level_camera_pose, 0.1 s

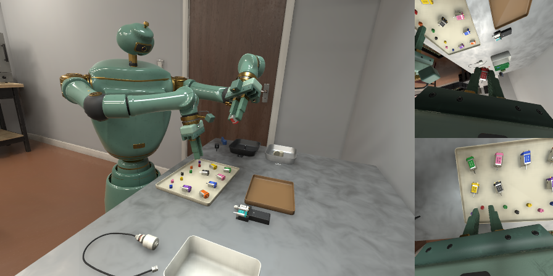R -20 302 740, 24 97 -8, -32 0 -95, 22. L 92 132 639, -28 73 -62, 62 -36 -70, 19. Camera 358, 1 30 95, 100 -4 0
R495575435524597492468500405022 L523533410472573438562464430019

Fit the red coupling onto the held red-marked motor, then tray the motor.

R495577435525597492468500405022 L523533410472573438562464430000
